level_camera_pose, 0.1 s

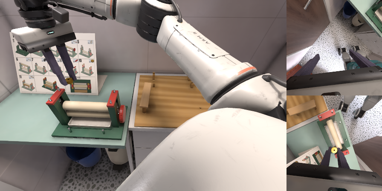R -258 253 366, 0 100 -1, -55 -1 -84, 24. L -388 158 -116, 0 100 0, 67 0 74, 128. Base. Head -48 42. Camera 1335, 0 67 74, 100 0 0
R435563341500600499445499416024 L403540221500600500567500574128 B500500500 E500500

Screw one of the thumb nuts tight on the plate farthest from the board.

R425564343500600500448500415012
